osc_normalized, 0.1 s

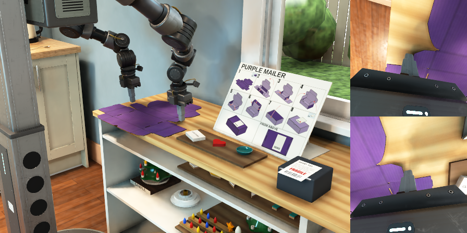R 534 -130 30, 11 -1 -99, -1 -100 0, 0. L 538 230 30, 12 0 -99, -1 -100 0, 0. Base. Camera -579 -1349 634, 62 71 -34, 75 -66 -1

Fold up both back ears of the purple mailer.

[0.000, 0.000, -0.025, 0.000, 0.000, 0.000, 1.00, 0.000, 0.001, -0.023, 0.000, 0.000, 0.000, 1.00, 0.000, 0.000, 0.000]
